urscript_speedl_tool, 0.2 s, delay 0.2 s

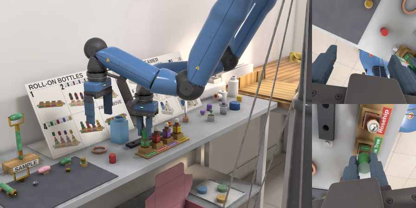R -51 593 1481, 0 100 0, 93 0 -36, 23. L -196 475 1345, 0 100 0, 45 0 90, 94. Base. Camera 681, 0 31 95, 100 1 0

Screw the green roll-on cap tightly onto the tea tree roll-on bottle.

speedl(in_tool([0.000, 0.000, 0.000, 0.00, -0.01, 1.21]), a=5) # right
rq_move(255) # right
speedl(in_tool([0.000, 0.000, 0.000, 0.00, 0.00, 0.00]), a=5) # left
rq_move(0) # left
set_base([0.000, 0.000, 0.00])
